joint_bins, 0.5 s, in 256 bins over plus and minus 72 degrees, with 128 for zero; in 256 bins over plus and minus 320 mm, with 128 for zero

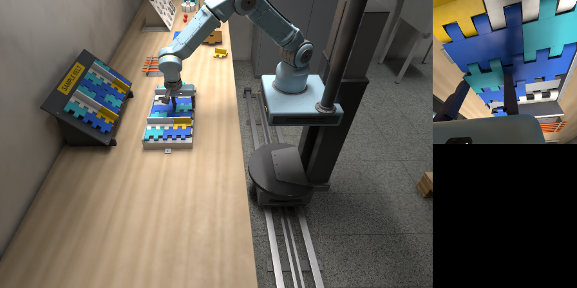R joints -32 43 -10 90 -5 56 92, 575 243 65, 0 0 -100, 100 1 0, 64. Torso joints 485. Base. Camera 407 1194 738, 1 -73 -68, -100 0 -1

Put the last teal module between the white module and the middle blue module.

128 128 128 128 128 129 128 255 128 128 128 128
